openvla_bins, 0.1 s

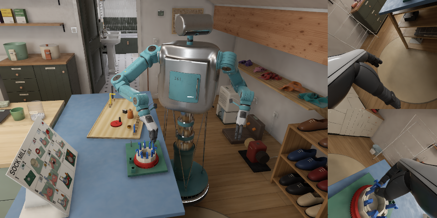R -57 165 1124, 3 92 40, 45 35 -82, 0, tips 15 35 124, 16 55 126, 6 45 63. L 445 137 1297, 0 82 58, 30 -55 78, 96, tips 15 12 123, 21 -106 124, 4 -106 125. Base. Camera 794, 1 -89 -45

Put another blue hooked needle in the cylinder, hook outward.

128 130 129 128 128 128 0 128 128 128 128 128 128 128 128 128 128 128 128 128 128 128 255 128 128 128 128 128 128 128 128 128 128 128 128
